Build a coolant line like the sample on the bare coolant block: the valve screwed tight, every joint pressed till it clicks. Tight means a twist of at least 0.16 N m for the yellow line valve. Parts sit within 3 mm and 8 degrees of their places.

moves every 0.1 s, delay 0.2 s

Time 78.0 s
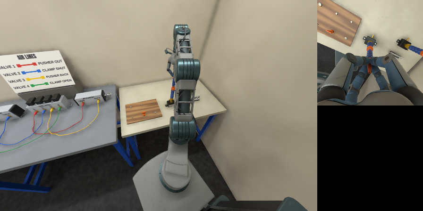C548 R530606421500600500600500497007t500487656i511500657m500512656r485500657e530559351

Rt500514492i478500486m500478486r522500486
R499499500t500499500i500500499m500499500r500500499
Rt500498500i502500500m500502500r498500500
R500498500500499500500t500496500i504500500m500504500r496500500
R500489500t500490500i513500500m500511499r490500500
R500478499t500477501i525500500m500525499r477500500
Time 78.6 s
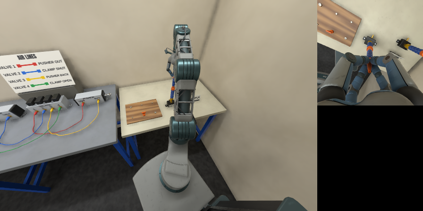C548 R530606421500600500600500498013t500484656i514500657m500516657r482500657e530559351

R500471495504500500500t500479501i523500500m500522500r480500500
R500471491508500500500i515500500m500514501r487500500
R501478485513500499500e506480459
R501488481516500499500e504477440
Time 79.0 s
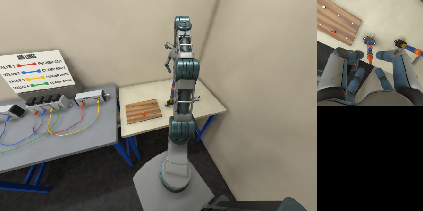C548 R530596420500600504600500498055t500463657i536500657m500537657r463500657e529560351

R500493478519500500500m500501500
R498494478519500500500
R497495478519500500500
R500496479519500500500
